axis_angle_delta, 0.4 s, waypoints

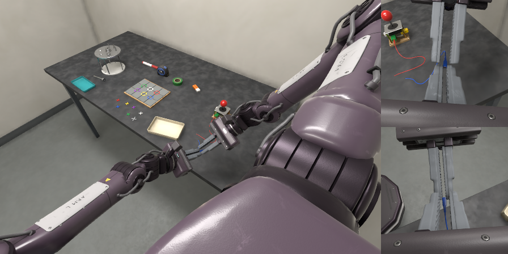R 339 -387 152, 39 69 -61, 92 -31 23, 12. L 349 -365 137, -19 -88 -44, -92 31 -23, 5. Camera 107 -62 737, 44 -48 -76, -74 -67 0

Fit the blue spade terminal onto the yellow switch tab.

right position: -0.1 -0.5 -0.1; rotation: -0.21 0.98 -0.03 1.2; gripper: 1.2
left position: 0.0 0.0 0.1; rotation: -0.30 -0.83 -0.46 1.2; gripper: 0.0
